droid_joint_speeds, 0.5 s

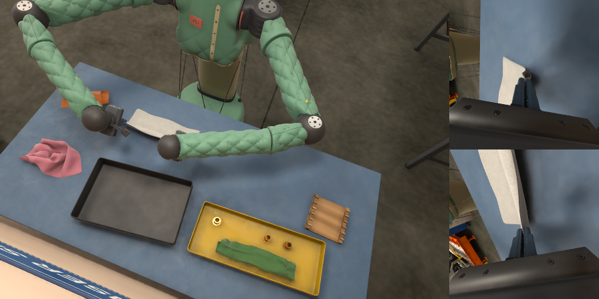R joints 94 41 -99 102 -62 99 -29, 678 -152 59, -51 -1 -86, 86 1 -51, 3. L joints 86 39 -88 102 115 -104 -23, 676 127 59, -52 0 -85, 85 1 -52, 3. Torso joints 546. Base. Camera 1150 373 1089, -45 -8 -89, -35 93 9

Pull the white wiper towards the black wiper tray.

[-0.10, -0.12, -0.03, -0.30, 0.13, 0.15, -0.15, 0.95, 0.04, -0.12, -0.19, -0.29, 0.18, -0.05, -0.19, 1.00, 0.004, 0.000, 0.000, 0.000]
